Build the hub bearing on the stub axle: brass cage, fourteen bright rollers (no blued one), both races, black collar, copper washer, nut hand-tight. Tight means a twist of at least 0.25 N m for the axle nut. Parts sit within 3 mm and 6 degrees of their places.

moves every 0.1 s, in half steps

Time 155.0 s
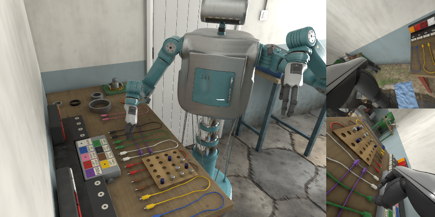C529 R465664480472596494515499401011t515528624i515566625m507543574e479647569 L605591428500600500530500595096t515512623i521394624m504394625e668587467

R569508409499484498500
R572508412499484498500
R574506413499486498500
R576506415499486498500
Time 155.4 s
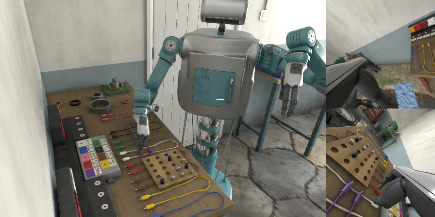C529 R479665461474596491526498404011t515528624i515566625m507543574e485647551 L605591427500600500530500595096t515512623i521394624m504394625e668587467

R577506418498486499500
R579508418498484499500
R583506419499484498500e521476431
R584508422499486498500e502464432
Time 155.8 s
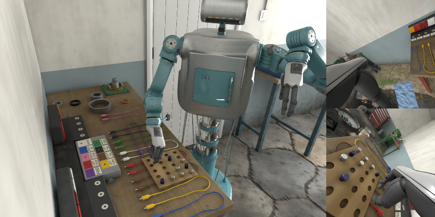C529 R498667441476596488538498407011t515528624i515566625m507543574e491644535 L605591428500600500530500595096t515512623i521394624m504394625e668587467

R578508430499488498500e495458436
R569510440499488498500e499458444
R552510456499492498500e506468458
R532510476498496499500e508484477
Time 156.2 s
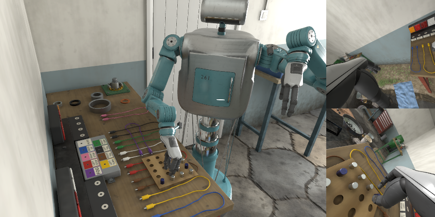C529 R512669428478596486545498411011t515528624i515566625m507543574e492635523 L605591427500600500530500595096t515512623i521394624m504394625e668587467

R515506490
R505504497501498498500
hold
R498500499
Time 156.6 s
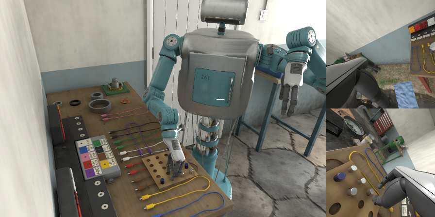C529 R515670426478597486546497411011t515528624i515566625m507543574e493634521 L605591428500600500530500595096t515512623i521394624m504394625e668587467

hold
hold
hold
R504510501
R507518504
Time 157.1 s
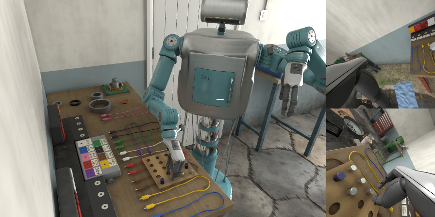C529 R515670426478597486546497411011t515528624i515566625m507543574e493635521 L605591428500600500530500595096t515512623i521394624m504394625e668587467

R509524505
R506524502
R502516501
hold
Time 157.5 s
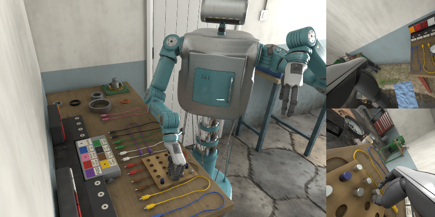C529 R516675427478597486546497411011t515528624i515566625m507543574e494636522 L605591427500600500530500595096t515512623i521394624m504394625e668587467

hold
R500500500t500501500i500498500
Rt500503500i500496500
Ri500496500
Rt500503500i500496500
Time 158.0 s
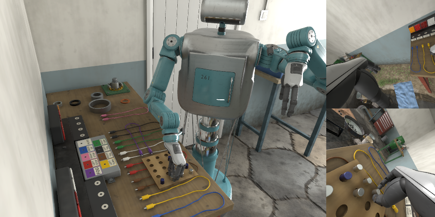C529 R516675427478597486546497411007t515530624i515563625m507543574e494636522 L605591428500600500530500595096t515512623i521394624m504394625e668587467

Rt500503500
Rt500501500i500498499
Rt500506499i501493498m500501498
Rt501510497i502489496m500500497
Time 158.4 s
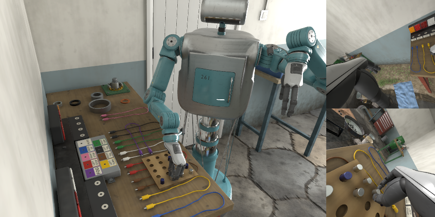C529 R516675427478597486546497411004t515532624i516560625m507543573e494636522 L605591428500600500530500595096t515512623i521394624m504394625e668587467

R500498500t501512497i502489497m500500497
R500488500m500500497
R495480503m500500497
R479478517i501489497m500500497e470498512
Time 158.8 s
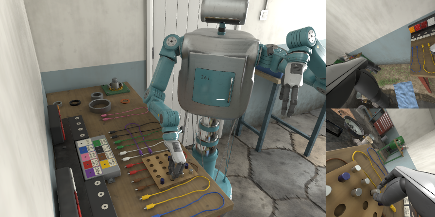C529 R516672427479597486546497411003t515534624i516559625m507544569e493636522 L605591427500600500530500595096t515512623i521394624m504394625e668587467

R459482534m500500497e453502528
R438486551500502500500
R422488563t501511496i502489496m500500497
R417492572500502500500
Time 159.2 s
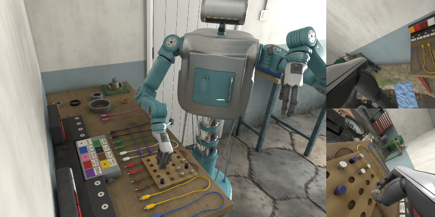C529 R502669439478596485545497411003t515533624i516559625m507544566e482637532 L605591427500600500530500595096t515512623i521394624m504394625e668587467

R418494577500504500500m500500497
R420496577
R420496577502504501500
R422496580502506501500m500501499
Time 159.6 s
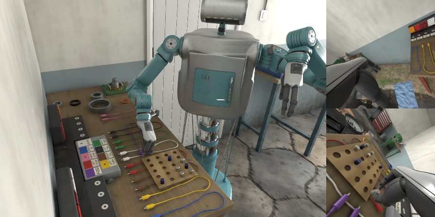C529 R487668454478596486543497410003t515533624i516559625m507544563e469636549 L605591428500600500530500595096t515512623i521394624m504394625e668587467

R425496583500508500500
R428496586500510500500
R430498586502510499500
R432498589502510499500
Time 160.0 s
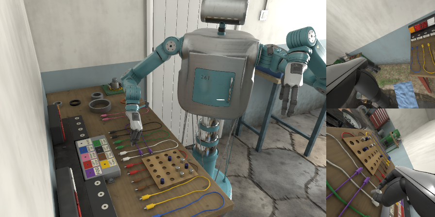C529 R469667474477597488536497407003t515533624i516559625m507545563e459630569 L605591428500600500530500595096t515512623i521394624m504394625e668587467

R433498589500512500500
R435496592500514500500e474434599
R439496593500514500500e486436594
R444498595502514501500e505452593
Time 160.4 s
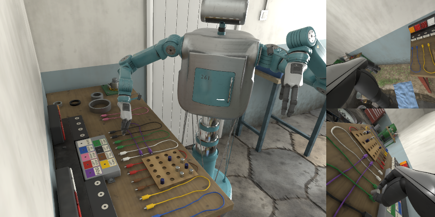C529 R456666494476597489527496404003t515533624i516559625m507545563e453616591 L605591428500600500530500595096t515512623i521394624m504394625e668587467

R446498595502516501500e524472592
R447498599502518501500e543488593
R448500604502518501500
R452498605502520501500
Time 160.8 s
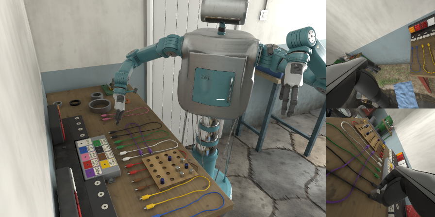C529 R446666515475597492515496401003t515533624i516559625m507545563e461612610 L605591428500600500530500595096t515512623i521394624m504394625e668587467

R454498605502522501500
R458498607502524501500e586522570
R462500608502524501500e599542555
R467500609502524501500e602542543
